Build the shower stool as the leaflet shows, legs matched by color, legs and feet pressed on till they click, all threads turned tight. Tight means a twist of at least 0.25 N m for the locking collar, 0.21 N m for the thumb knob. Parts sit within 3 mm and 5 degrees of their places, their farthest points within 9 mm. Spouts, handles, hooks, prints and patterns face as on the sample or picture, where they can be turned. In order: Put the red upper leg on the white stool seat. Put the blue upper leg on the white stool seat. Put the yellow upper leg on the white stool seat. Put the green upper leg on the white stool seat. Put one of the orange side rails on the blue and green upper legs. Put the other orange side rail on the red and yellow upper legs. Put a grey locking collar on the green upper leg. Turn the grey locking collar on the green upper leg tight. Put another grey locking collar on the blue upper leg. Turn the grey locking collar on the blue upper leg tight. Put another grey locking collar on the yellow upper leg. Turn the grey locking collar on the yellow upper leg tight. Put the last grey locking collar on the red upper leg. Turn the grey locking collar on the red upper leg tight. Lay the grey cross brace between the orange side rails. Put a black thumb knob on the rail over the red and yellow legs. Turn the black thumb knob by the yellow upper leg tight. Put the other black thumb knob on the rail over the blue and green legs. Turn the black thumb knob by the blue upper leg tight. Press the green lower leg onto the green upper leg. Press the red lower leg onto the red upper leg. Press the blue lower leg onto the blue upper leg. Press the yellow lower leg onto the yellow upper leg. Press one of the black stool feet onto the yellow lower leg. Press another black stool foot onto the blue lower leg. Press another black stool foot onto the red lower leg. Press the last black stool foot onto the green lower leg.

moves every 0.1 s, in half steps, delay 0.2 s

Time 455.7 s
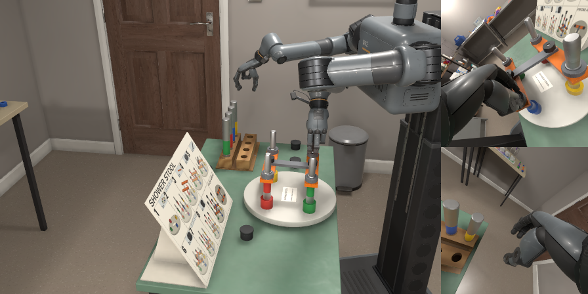C527 R524668718500600500407500538049t517514624i526579624m506580625r487541567e636623725 L575682605500600500519500598020t519470623i525436624m506431624r486457555e563598552

Lt499497499i500502499
Lt499495499m500504498
L500500500t499496500m500503499
Lt499502500i500496500m500499499r500501503e499490502
Lt499509501i501490501m500494500r500501505e500482508
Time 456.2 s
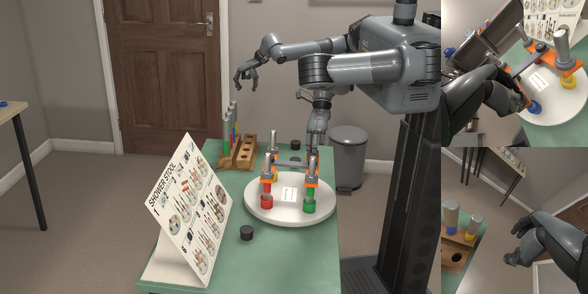C527 R524668718500600500407500538049t517514624i526579624m506580625r487541567e636623725 L575682605500600500529500596021t518471622i525436624m506431624r486458557e563596552

Lt499512501i501488501m500492500r500501505e500480508
L500500500500490500500t499512501i501491501r500500506e500484508
L500498500500464500500t500506500r500501505
L500498500500436500500t500502500
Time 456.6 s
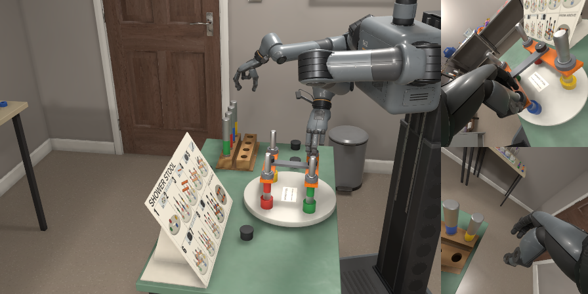C527 R524668718500600500407500538049t517514624i526579624m506580625r487541567e636623725 L575682605500600500529500596035t517478623i526427624m506426624r487459562e563594554

L499500498500418500500
L499500496500408500500
L501500498500404500500
L501500498501410498500e502516459
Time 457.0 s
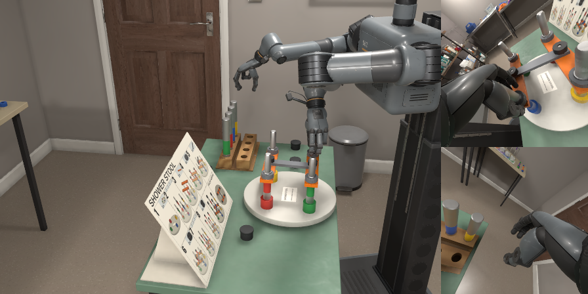C527 R524668718500600500407500538049t517514624i526579624m506580625r487541567e636623725 L575682605500600500488500599044t517484624i526423625m506423624r487460567e563597552

L501500498501420498500
L502500501500440500500
L500500500500470500500
L500500500500492500500
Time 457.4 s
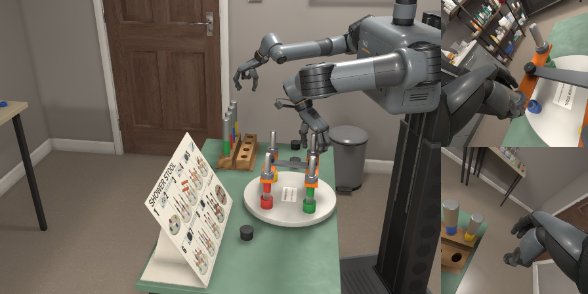C527 R524668718500600500407500538049t517514624i526579624m506580625r487541567e636623725 L575682604500600501428500570044t517484624i526423625m506423624r487460567e563601543

hold
hold
L501502498500502500500t500495500i500505500m500504500
L499506498500506500500t500494500i499506500m500510500
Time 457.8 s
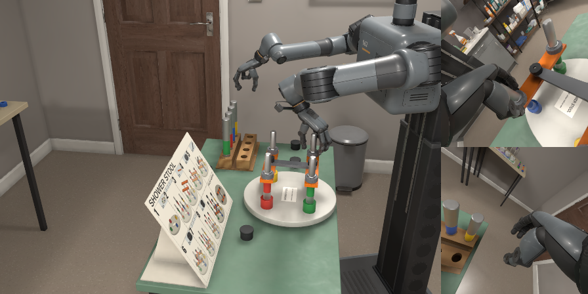C527 R524668718500600500407500538049t517514624i526579624m506580625r487541567e636623725 L576682604500600500419500559044t517484624i526423625m506423624r487460567e563602541

L498510499500512500500t500494500i499506500m500506501
L498508501500518500500t500495500i499506500m500501500
L496506501502528501500t500496500i500501500m500499500
L496502501502540501500t500496499i500503499m500503499
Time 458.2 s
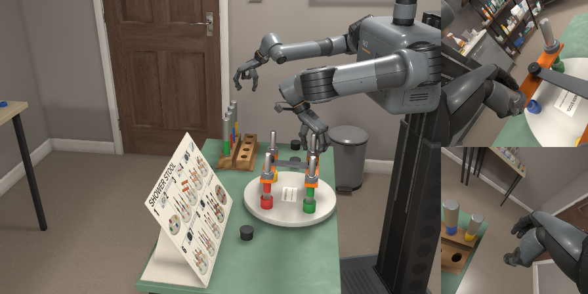C527 R524668718500600500407500538049t517514624i526579624m506580625r487541567e636623725 L576683604501600500422500563033t517479624i526428625m506429625r487460567e563602542

L498500501499554502500t501481495i499512497m500512497r500500498
L499500502499568502500t503467487i498519494m500520493r500500497
L498500501500576500500t503464485i498520494m500521492r500500497
L496502501500578500500t499467487r500500497
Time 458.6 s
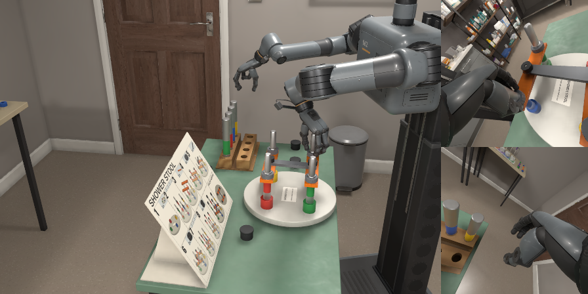C527 R524668718500600500407500538049t517514624i526579624m506580625r487541567e636623725 L575683604501600501444500583029t518475623i526430625m506429624r487460566e563602546

L494506498499570502500t500473489i499514496m500517493r500500497
L494502498500484500500t498477491i499513496m500515494r500500497
Li499514496r500500497
Lr500500497
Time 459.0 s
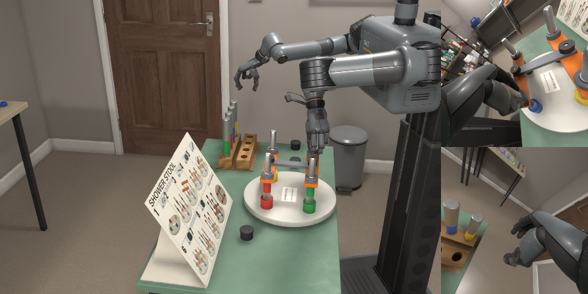C527 R525667718500600500407500538049t517514624i526579624m506580625r487541567e636623725 L577682605500600501494499600020t525469622i525434624m506432625r487460562e563598551

L498502501500500500500
Lr500499498
L496502499500504500500t500481493i499510497m500513495r500499498
L496502501500512500500t499488496i500507498m500509496
